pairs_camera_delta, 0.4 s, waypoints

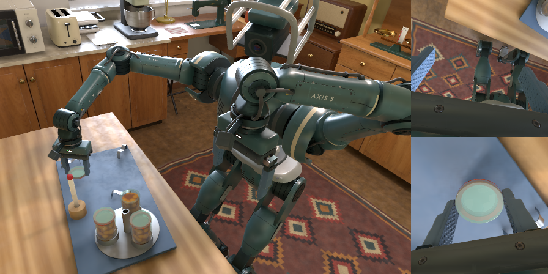R -441 117 1103, -7 81 58, -100 -8 -1, 57. L 68 76 647, -7 81 58, -68 -47 56, 110. Base. Camera 818, 7 -81 -58

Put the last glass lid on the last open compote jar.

R: position x=+120 y=+3 z=-103 rotation rx=+0.1 ry=+0.0 rz=+0.0 grip=-6 | L: position x=+0 y=+0 z=+0 | base forward=+0 left=+0 turn_left=+0.0
